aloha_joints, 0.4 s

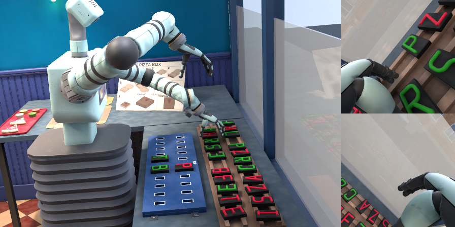R joints 107 77 -71 122 -126 100 -139, 440 -176 427, 0 0 -100, 100 0 0, 81, tips 13 -10 103, 18 89 104, 3 90 105. L joints 48 52 -62 99 50 -68 79, 521 199 57, 0 0 -100, -99 10 0, 81, tips 13 9 104, 17 -87 105, 4 -88 105. Torso joints 308. Base. Camera 349 -1604 743, 0 95 -30, 100 -2 -8
[0.832, 0.908, -1.077, 1.730, 0.878, -1.181, 1.377, 1.00, 0.013, 0.009, 0.104, 0.017, -0.087, 0.105, 0.004, -0.088, 0.105, 1.875, 1.336, -1.245, 2.133, -2.203, 1.741, -2.427, 1.00, 0.013, -0.010, 0.103, 0.018, 0.089, 0.104, 0.003, 0.090, 0.105, 0.308, 0.000, 0.000, 0.000]

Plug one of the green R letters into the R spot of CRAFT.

[0.828, 0.905, -1.077, 1.729, 0.870, -1.181, 1.381, 1.00, 0.013, 0.009, 0.104, 0.017, -0.087, 0.105, 0.004, -0.088, 0.105, 1.874, 1.335, -1.245, 2.132, -2.202, 1.741, -2.427, 1.00, 0.013, -0.010, 0.103, 0.018, 0.089, 0.104, 0.003, 0.090, 0.105, 0.308, 0.000, 0.000, 0.000]
